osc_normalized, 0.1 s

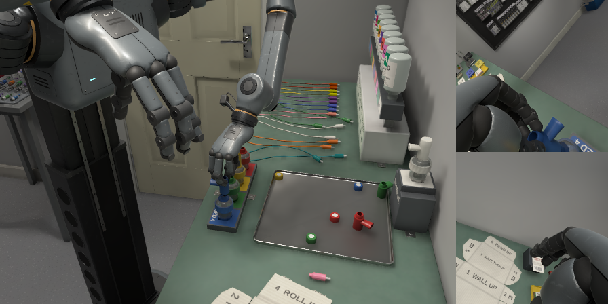R 515 -254 507, 0 0 -100, 100 0 0, 96, tips 17 -13 122, 29 106 123, 6 107 125, -18 107 121. L 334 94 148, 1 -7 -100, -4 100 -7, 9, tips 16 -36 123, 25 -61 124, 6 -62 125, -14 -43 57. Base. Camera 851 -529 729, -53 66 -53, 79 61 -4

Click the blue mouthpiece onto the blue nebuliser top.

[0.000, 0.000, 0.000, 0.000, 0.000, 0.000, -1.00, 0.000, 0.000, 0.000, 0.000, 0.000, 0.000, 0.000, 0.000, 0.000, 0.000, 0.000, 0.000, 0.000, 0.000, 0.000, 0.000, 0.000, 0.000, 1.00, 0.003, 0.017, 0.012, 0.000, -0.011, 0.005, 0.000, -0.007, 0.006, 0.000, 0.000, 0.000, 0.000, 0.000, 0.000]
